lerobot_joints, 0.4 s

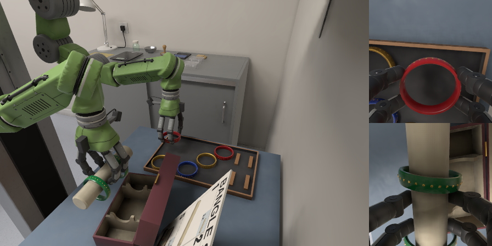R joints -13 -28 83 62 110 158 122, 440 -119 141, 0 -1 -100, 100 2 0, 32, tips 18 -24 145, 18 24 145, -18 24 145, -18 -24 146. L joints 2 -23 77 49 52 -128 -43, 482 185 64, 1 -10 -100, -2 99 -10, 55, tips 19 35 146, 18 -36 146, -18 -36 146, -18 36 146. Torso joints 740. Base. Camera 770 -428 536, -30 79 -53, 94 35 -1
{"right_j1.pos": -12.6, "right_j2.pos": -28.3, "right_j3.pos": 82.7, "right_j4.pos": 61.8, "right_j5.pos": 110.4, "right_j6.pos": 158.4, "right_j7.pos": 121.9, "right_grip.pos": 26, "right_thumb_x.pos": 18.4, "right_thumb_y.pos": -24.2, "right_thumb_z.pos": 145.5, "right_index_x.pos": 18.4, "right_index_y.pos": 24.1, "right_index_z.pos": 145.4, "right_middle_x.pos": -18.4, "right_middle_y.pos": 24.2, "right_middle_z.pos": 145.3, "right_ring_x.pos": -18.4, "right_ring_y.pos": -24.2, "right_ring_z.pos": 145.5, "left_j1.pos": 1.7, "left_j2.pos": -22.5, "left_j3.pos": 76.8, "left_j4.pos": 48.7, "left_j5.pos": 51.7, "left_j6.pos": -128.3, "left_j7.pos": -43.2, "left_grip.pos": 44, "left_thumb_x.pos": 19.0, "left_thumb_y.pos": 35.0, "left_thumb_z.pos": 146.4, "left_index_x.pos": 18.4, "left_index_y.pos": -36.4, "left_index_z.pos": 146.2, "left_middle_x.pos": -18.4, "left_middle_y.pos": -35.8, "left_middle_z.pos": 146.2, "left_ring_x.pos": -18.4, "left_ring_y.pos": 35.6, "left_ring_z.pos": 146.4, "t1.pos": 740.3, "forward.pos": 0.0, "left.pos": 0.0, "turn_left.pos": 0.0}

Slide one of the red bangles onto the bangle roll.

{"right_j1.pos": -12.6, "right_j2.pos": -28.2, "right_j3.pos": 82.8, "right_j4.pos": 61.8, "right_j5.pos": 110.4, "right_j6.pos": 158.4, "right_j7.pos": 121.9, "right_grip.pos": 14, "right_thumb_x.pos": 18.4, "right_thumb_y.pos": 4.9, "right_thumb_z.pos": 132.5, "right_index_x.pos": 18.4, "right_index_y.pos": -19.5, "right_index_z.pos": 120.7, "right_middle_x.pos": -18.4, "right_middle_y.pos": -18.6, "right_middle_z.pos": 120.5, "right_ring_x.pos": -18.4, "right_ring_y.pos": 16.1, "right_ring_z.pos": 125.3, "left_j1.pos": 7.3, "left_j2.pos": -26.0, "left_j3.pos": 81.4, "left_j4.pos": 46.1, "left_j5.pos": 69.7, "left_j6.pos": -129.1, "left_j7.pos": -44.9, "left_grip.pos": 32, "left_thumb_x.pos": 18.7, "left_thumb_y.pos": 27.5, "left_thumb_z.pos": 145.4, "left_index_x.pos": 18.4, "left_index_y.pos": -24.9, "left_index_z.pos": 144.5, "left_middle_x.pos": -18.4, "left_middle_y.pos": -25.3, "left_middle_z.pos": 144.5, "left_ring_x.pos": -18.4, "left_ring_y.pos": 24.1, "left_ring_z.pos": 144.7, "t1.pos": 740.3, "forward.pos": 0.0, "left.pos": 0.0, "turn_left.pos": 0.0}
